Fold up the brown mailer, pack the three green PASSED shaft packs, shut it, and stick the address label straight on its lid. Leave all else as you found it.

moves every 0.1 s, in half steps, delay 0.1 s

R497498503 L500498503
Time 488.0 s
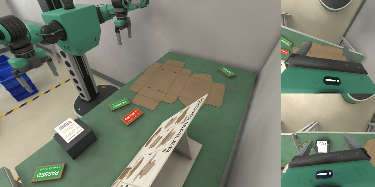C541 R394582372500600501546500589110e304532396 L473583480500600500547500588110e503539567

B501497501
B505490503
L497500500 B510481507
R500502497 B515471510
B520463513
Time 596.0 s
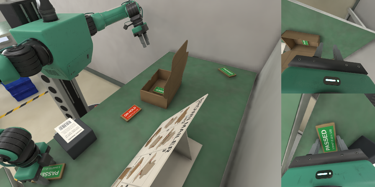C541 R406638303500600500489500599054e315562307 L507592476532593481552500586035e481554578

R499498502500500500495
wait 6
R499494502
R500478500
R504458498
R519436495498506499500e511508493
R539418493498514499500e531514481
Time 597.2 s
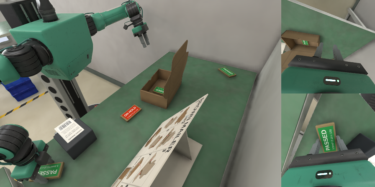C541 R407633302500600500490500599055e315562307 L507592475532593481552500586035e481554578

R556412494500518500500
R567416503501518498500
R576428521501516498500
R583440537500516500500
R585456551500516500500
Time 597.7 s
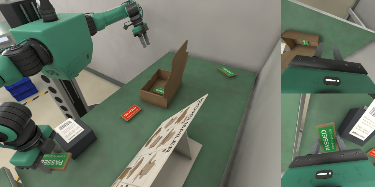C541 R424612304500600500505500600055e329564300 L507592475532593481552500586035e481554577

R585466561500516500500
R582474567500514500500
R581480571500512500500
R579486574500512497500e607490489
R578490576500512497500e610488494
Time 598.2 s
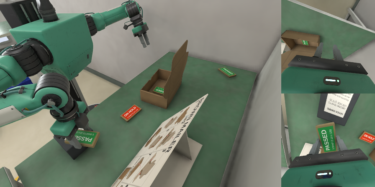C541 R447605321500600500519500598055e356562292 L507592475532593481552500586035e481554578

R576492577500510500500e614488500
R575496579500510500500e611488505
R574498580501510498500
R574498580501508498500
R573500582501508498500
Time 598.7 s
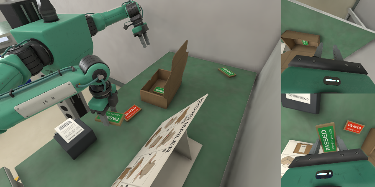C541 R468605342500600500529500596055e386559292 L507592476532593481552500586035e481554578

R570502582500508500500
R570504582500508500500
R570504582500508497500e603496545
R567506583500508497500e596494550 Le503500497
R566506584500508500500e594494556
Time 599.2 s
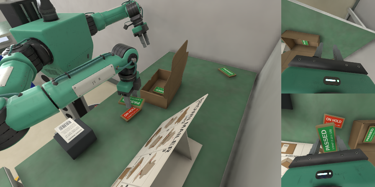C541 R488607364500600500536500593055e414558301 L508592476532593481552500586035e481554578

R567508583500508500500
R567506583501508498500
R566506584501506498500
R564508583501506498500
R564508583498508499500e573502578
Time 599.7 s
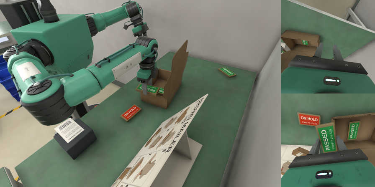C541 R506610387500600500542500591055e438558318 L507592476532593481552500586035e481555578

R565508581498508499500e568502581
R561508578501506498500e559502579
R554508570501506498500e549508573
R543504555e541502567
R531502541501502498500
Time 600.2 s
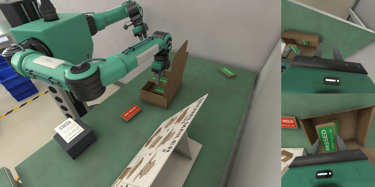C541 R523613409500600500548500587055e457559342 L508592476532593481552500586035e481554578

R516500518501502498500
R505494504
hold
hold
hold
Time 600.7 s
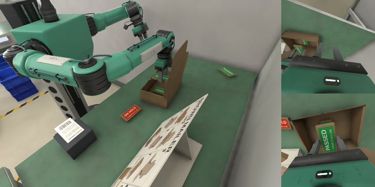C541 R526613412500600500549500587055e459559346 L507592476532593481552500586035e481554578

hold
R497498497
R495498496
R495496496
hold
hold
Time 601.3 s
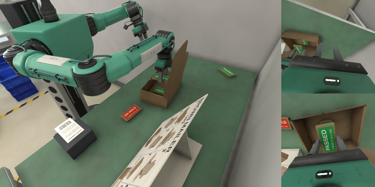C541 R525614411500600500549500587055e459559345 L508592476532593481552500586035e481555578

hold
R498516499
R498540499
R498568499
R500580497
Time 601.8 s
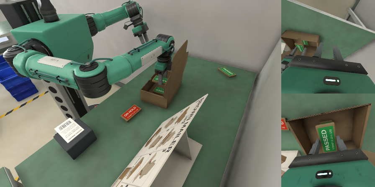C541 R526620411500600500549500587055e459562345 L508592476532593481552500586035e481555578

R498570499
R498548499500500500517e502520507
R497522500e504510508
R496506499e502504504
hold
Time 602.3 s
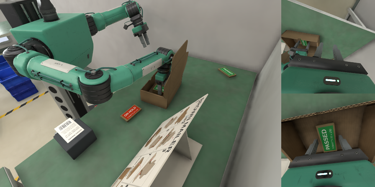C541 R526634411500600500549500587072e459570346 L507592476532593481552500586035e481554578

hold
hold
R498494499
R498480499
R497460500
R496430499
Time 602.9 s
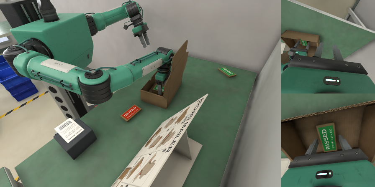C541 R526631411500600500549500587072e459568346 L508592476532593481552500586035e481554578

R494412501
R490420502
R482436506e498466499
R464440512e497466495
R448436517e492464488
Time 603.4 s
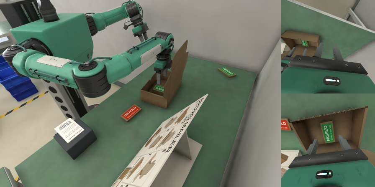C541 R524614412500600500549500587072e459560345 L507592476532593481552500586035e481554578

R435446517
R430466513
R443492510
R460510511
R478512508
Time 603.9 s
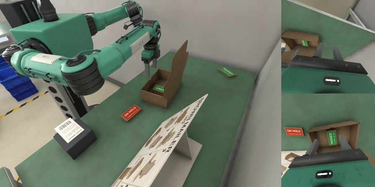C541 R509603416500600500549500587072e455554339 L507592476532593481552500586035e481554578

hold
hold
hold
B500501498
B500502490
B501504479
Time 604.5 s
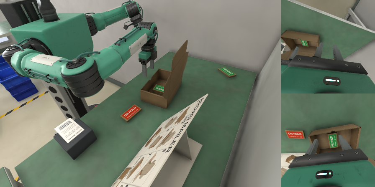C541 R506605417500600500549500587072e455555339 L508592476532593481552500586035e481554578

B502506468
B502509458
B503511448
B503512440
B504513433
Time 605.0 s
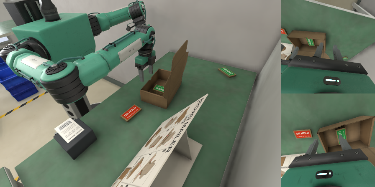C541 R502605403500600500560500580072e441555333 L511592461529593477563500578035e498554566

B504514428
B505515424
B505515421
B505516420
B504516421
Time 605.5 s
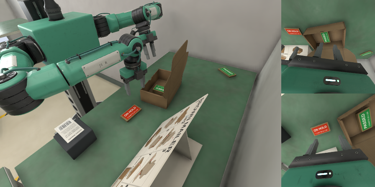C541 R488605376500600500580500561072e410555325 L512592430522593470581500558035e528554534

B504515424
B504514428
B504513433
B503512440
B503510449
